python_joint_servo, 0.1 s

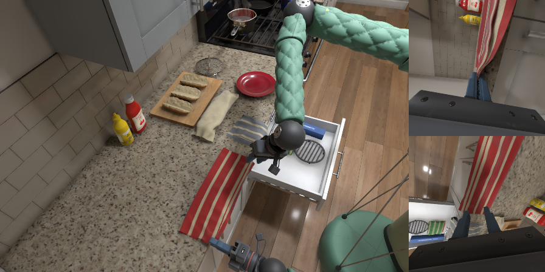R joints 102 29 -106 116 68 -86 -10, 730 -31 574, 42 -19 -89, 90 20 38, 32. L joints 17 34 -25 105 21 -17 -78, 871 224 451, 91 -42 -3, 1 9 -100, 3. Torso joints 720. Base. Camera 805 517 1366, 11 -64 -76, -99 -7 -8
right.servo_j([1.777, 0.504, -1.856, 2.025, 1.193, -1.508, -0.178])
right.gripper.move(0.032)
left.servo_j([0.303, 0.602, -0.435, 1.839, 0.369, -0.291, -1.354])
left.gripper.move(0.003)
torso.move(0.720)
base.move(0.000, 0.000, 0.000)

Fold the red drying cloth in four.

right.servo_j([1.795, 0.486, -1.836, 1.964, 1.277, -1.484, -0.348])
left.servo_j([0.317, 0.612, -0.444, 1.863, 0.323, -0.318, -1.421])
left.gripper.move(0.000)
torso.move(0.718)
